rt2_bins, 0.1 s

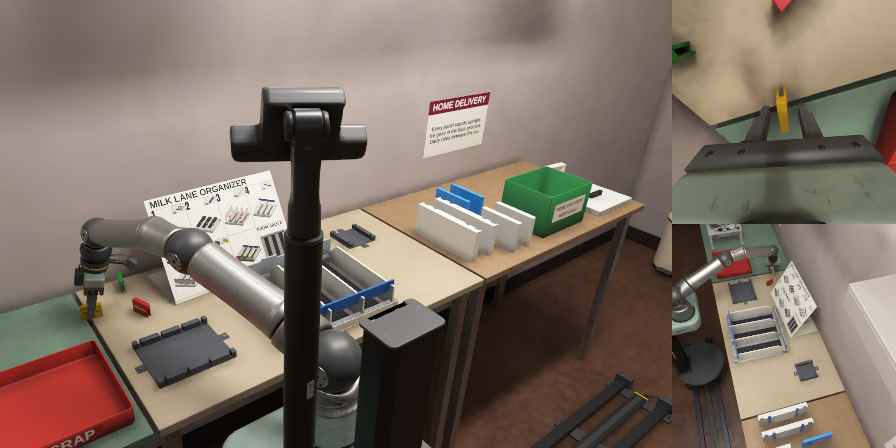R 736 265 29, 6 20 -98, -97 26 0, 40. Base. Camera -597 528 917, 69 -57 -45, -61 -79 5

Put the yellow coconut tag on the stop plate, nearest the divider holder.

0 128 128 128 127 128 128 255 128 128 128
